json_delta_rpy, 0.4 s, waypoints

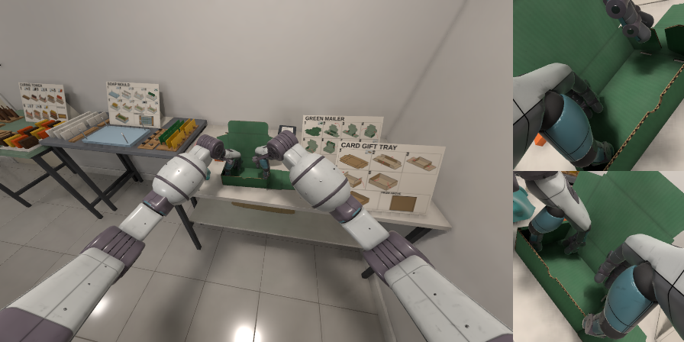R 816 20 893, 6 2 -100, 92 38 6, 58, tips 22 19 153, 30 97 155, 6 98 155. L 872 176 822, 3 6 -100, -90 43 0, 54, tips 21 -21 153, 30 -95 154, 6 -96 154. Base. Head 4 42. Camera 206 6 1432, 74 5 -67, 7 -100 0

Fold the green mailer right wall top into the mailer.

{"right": {"position": {"x": 26.0, "y": -88.3, "z": 11.8}, "rotation": {"roll": -3.4, "pitch": 4.9, "yaw": -14.9}, "grip": 0.51, "thumb": {"thumb_x": 0.1, "thumb_y": -2.0, "thumb_z": 0.0}, "index": {"index_x": 0.0, "index_y": 1.6, "index_z": 0.0}, "middle": {"middle_x": 0.0, "middle_y": 1.5, "middle_z": -0.1}}, "left": {"position": {"x": 2.8, "y": -18.6, "z": -13.5}, "rotation": {"roll": -4.3, "pitch": 2.4, "yaw": -11.1}, "grip": 0.47, "thumb": {"thumb_x": 0.1, "thumb_y": 0.8, "thumb_z": 0.0}, "index": {"index_x": 0.0, "index_y": -0.4, "index_z": 0.0}, "middle": {"middle_x": 0.0, "middle_y": -0.5, "middle_z": 0.0}}}
